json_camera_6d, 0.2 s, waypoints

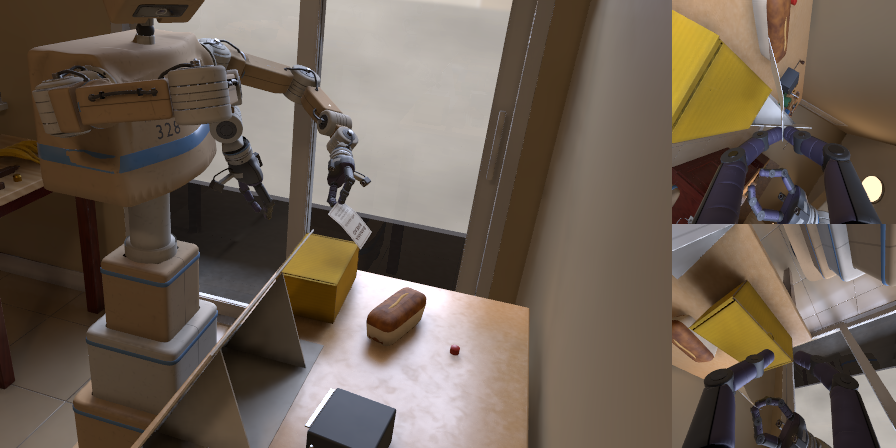R -167 -31 1347, 23 73 64, -66 -37 66, 22, tips 0 -19 146, 0 19 147. L 10 -54 1433, -3 69 -72, 57 -58 -58, 0, tips 0 6 145, 0 -7 146. Base. Camera 1628, 8 -90 -42
{"right": {"position": [-0.167, -0.031, 1.347], "rotation": [-0.718, 0.571, -0.399, -0.659, -0.370, 0.655], "gripper": 0.022, "thumb": [0.000, -0.019, 0.146], "index": [0.000, 0.019, 0.147]}, "left": {"position": [0.010, -0.054, 1.433], "rotation": [0.822, 0.430, 0.373, 0.569, -0.584, -0.579], "gripper": 0.000, "thumb": [0.000, 0.006, 0.145], "index": [0.000, -0.007, 0.146]}, "base": [0.000, 0.000, 0.000]}

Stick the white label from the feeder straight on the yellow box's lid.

{"right": {"position": [-0.167, -0.031, 1.347], "rotation": [-0.718, 0.572, -0.398, -0.658, -0.370, 0.655], "gripper": 0.022, "thumb": [0.000, -0.020, 0.146], "index": [0.000, 0.019, 0.147]}, "left": {"position": [-0.027, -0.042, 1.407], "rotation": [0.777, 0.471, 0.417, 0.629, -0.597, -0.498], "gripper": 0.000, "thumb": [0.000, 0.002, 0.143], "index": [0.000, -0.001, 0.143]}, "base": [0.000, 0.000, 0.000]}
